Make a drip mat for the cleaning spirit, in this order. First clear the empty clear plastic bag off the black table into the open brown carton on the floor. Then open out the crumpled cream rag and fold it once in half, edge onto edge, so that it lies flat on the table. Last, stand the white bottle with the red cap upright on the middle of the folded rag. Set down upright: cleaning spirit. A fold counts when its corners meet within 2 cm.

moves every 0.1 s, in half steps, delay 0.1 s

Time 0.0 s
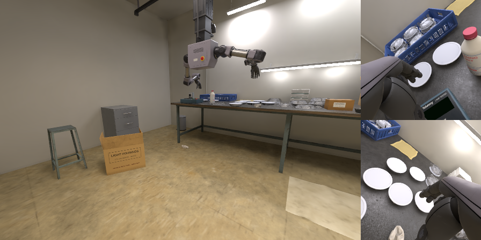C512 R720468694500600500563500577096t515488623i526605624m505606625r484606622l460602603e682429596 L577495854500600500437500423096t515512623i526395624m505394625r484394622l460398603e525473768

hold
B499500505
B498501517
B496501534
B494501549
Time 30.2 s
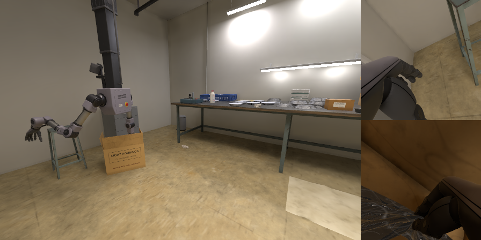C512 R306730713512595471462531587000t514538625i521551626m505550626r489547621l472549609e339605684 L158609567500600500595500469096t515512623i526395624m505394625r484394622l460398603e257587550

R500514500e500516500 L500516500e500516500
R500512500e500512500 Le500512500
L500502500
hold
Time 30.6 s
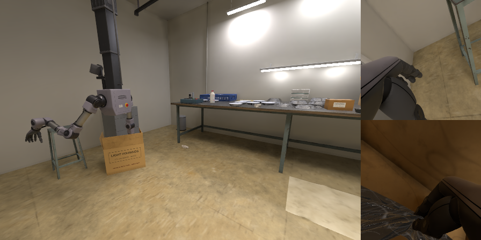C512 R306732713512595472462531587000t514538625i521551626m505550626r489547621l472549609e339607684 L158611567500600500595500469096t515512623i526395624m505394625r484394622l460398603e257589550

hold
hold
Rt503522491i499487495m500495497r500501501l500501501
Rt502507497i500502500m500507500r499512502l498512502
Rt501486499i502520501m500518500r498523502l495522502
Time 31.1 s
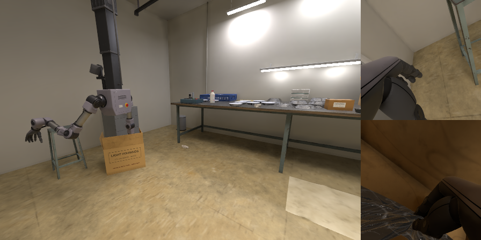C512 R306732713512595471462531587000t514539625i521552626m505552626r489551623l471552610e339607684 L158611567500600500595500469096t515512623i526395624m505394625r484394622l460398603e257589550

Rt501475500i503528500m500527500r497530499l494528499
Rt500475500i502524498m500520499r498522499
Rt500486500m500513499r499511498
hold
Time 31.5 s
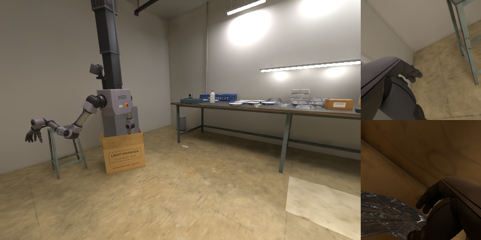C512 R306732713512595472462531587049t515515624i523579625m505578625r486580622l465580609e339607684 L158611567500600500595500469096t515512623i526395624m505394625r484394622l460398603e257589550

Rl500501500
hold
hold
hold
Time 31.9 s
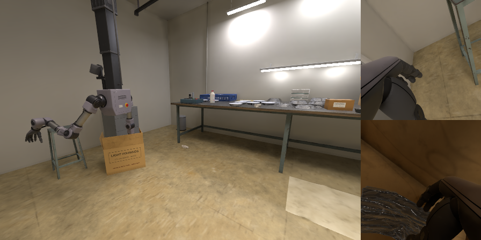C512 R306732713512595472462531587052t515513624i523580625m505581625r486581621l465581609e339607685 L158611567500600500595500469096t515512623i526395624m505394625r484394622l460398603e257589550

hold
hold
R500498500 L500498500
R500492500e500492500 L500492500e500492500
R500484498e498482502 L500484500e500482500
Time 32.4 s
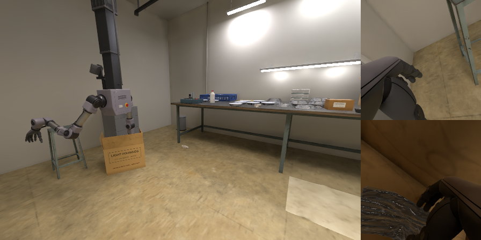C512 R306731713512595471462531587052t515513624i523580625m505581625r486581621l465581609e339607684 L158610567500600500595500469096t515512623i526395624m505394625r484394622l460398603e257589550

R500474500e498474502 L500476500e500474500
R500466502e500466500 L500470500e500468500
R500460500e502460498 L500462500e500460500
R500452500e511458491 L500454500e498456500
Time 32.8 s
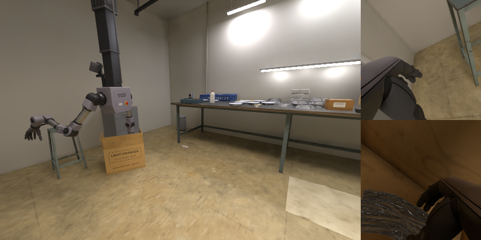C512 R306726713512595472462531587052t515513624i523580625m505581625r486581621l465581609e339602684 L158605567500600500595500469096t515512623i526395624m505394625r484394622l460398603e257584550

R500446498e522458483 L500446500e496454500
R500448498e520458486 L500448500e496456500
R500456500e507460495 L500456500e498458500
R500458502e500460500 L500458500e500458500
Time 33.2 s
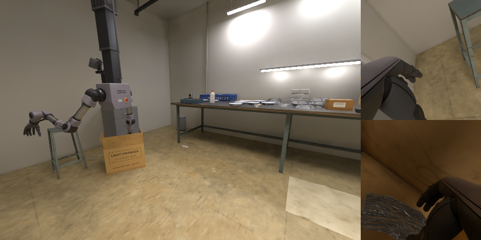C512 R306714713512595471462531587052t515513624i523580625m505581625r486581621l465581609e342591682 L159593567500600500595500469096t515512623i526395624m505394625r484394622l460398603e257572550

R500458502e500458500 L500460500e500458500
R500460502e496458503 L500462500e500458500
R500458500e498458502 L500460500e500458500
R500458500e502458498 L500458500e500458500
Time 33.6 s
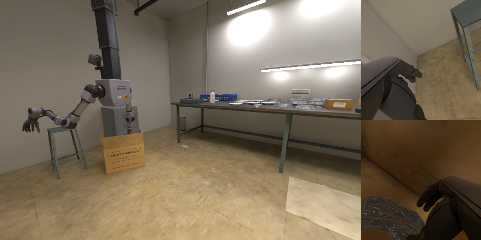C512 R306705713512595472462531587052t515513624i523580625m505581625r486581621l465581609e342582682 L158584567500600500595500469096t515512623i526395624m505394625r484394622l460398603e257563550

R500458500e500458500 L500458500e500458500
R500458500e500458500 L500458500e500458500
R498458500e500458500 L500460500e500458500
R500460500e498458502 L500460500e500458500
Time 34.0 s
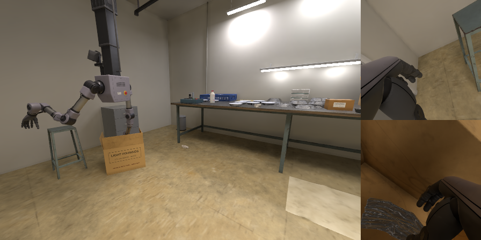C512 R306697713512595472462531587052t515513624i523580625m505581625r486581621l465581609e342575682 L158576567500600500595500469096t515512623i526395624m505394625r484394622l460398603e257556550

R500458500e500458500 L500458500e500458500
R500458500e500458500 L500458500e500458500
R500460500e498458502 L500460500e500458500
R500458500e500458500 L500458500e500458500
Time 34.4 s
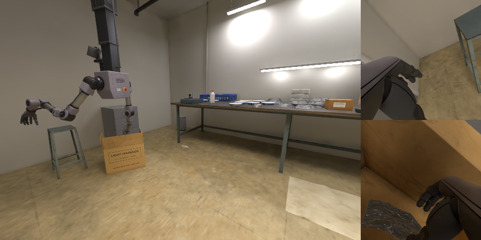C512 R306687713512595471462531587052t515513624i523580625m505581625r486581621l465581609e342564682 L158566567500600500595500469096t515512623i526395624m505394625r484394622l460398603e257545550

R500456500e502458498 L500456500e500458500
R500456500e502458498 L500456500e500456500
R500458500e500458500 L500458500e500458500
R500460500e498458502 L500460500e500458502
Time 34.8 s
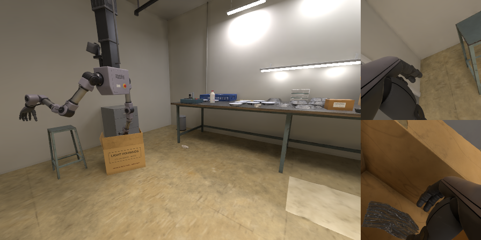C512 R306677713512595472462531587052t515513624i523580625m505581625r486581621l465581609e342555682 L158557567500600500595500469096t515512623i526395624m505394625r484394622l460398603e257536550

R500458500e500458502 L500458500e500458500
R500458500e500458500 L500458500e500458500
R500460500e498458502 L500460500e500458500
R500462500e496460501 L500462500e500460502
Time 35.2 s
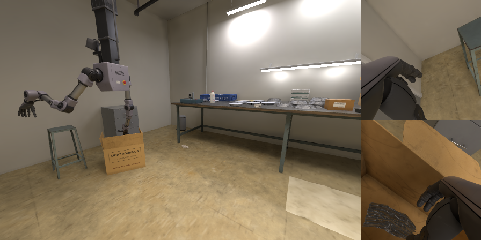C512 R306669713512595471462531587052t515513624i523580625m505581625r486581621l465581609e342546682 L158548567500600500595500469096t515512623i526395624m505394625r484394622l460398603e257527550

R500460500e498460502 L500462500e500460500
R500462500e496458503 L500462500e500460500
R500466500e487458510 L500466500e502460502
R500474500e480462518 L500474500e502464502
